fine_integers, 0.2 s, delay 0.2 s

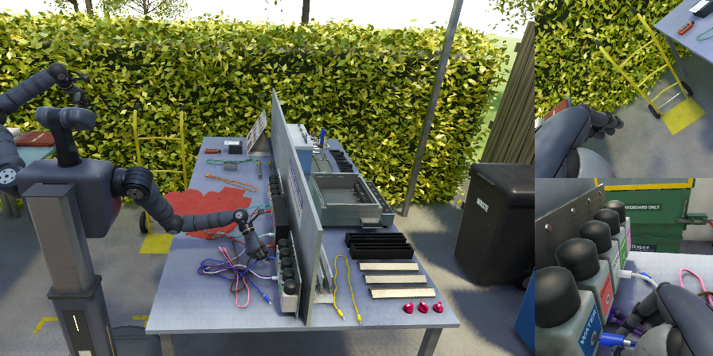R 74 -744 69, -6 -63 -77, -100 10 0, 0, tips 14 36 124, 16 58 125, 7 45 63, -10 43 56, -22 41 51. L 530 144 589, 0 0 -100, -100 0 0, 96, tips 15 12 123, 21 -106 124, 4 -106 125, -13 -107 122, -28 -104 102. Base. Camera -1145 -632 1081, 89 -7 -45, -6 -100 4
7373,-74382,6891,17196,-18982,6157,17,1441,3643,12357,1579,5834,12521,683,4486,6271,-1044,4327,5562,-2191,4139,5075,52976,14400,58886,22203,-22205,9,9600,1506,1200,12308,2108,-10565,12424,400,-10618,12530,-1252,-10690,12154,-2812,-10437,10222,0,0,0

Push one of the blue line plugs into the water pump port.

7319,-74757,6622,17181,-18980,6164,0,2190,6781,10846,2262,2601,10806,678,4433,6289,-1021,4276,5571,-2122,4059,5137,52965,14300,58902,22208,-22209,2,9600,1506,1200,12308,2108,-10565,12424,400,-10618,12530,-1252,-10690,12154,-2812,-10437,10222,10,0,4
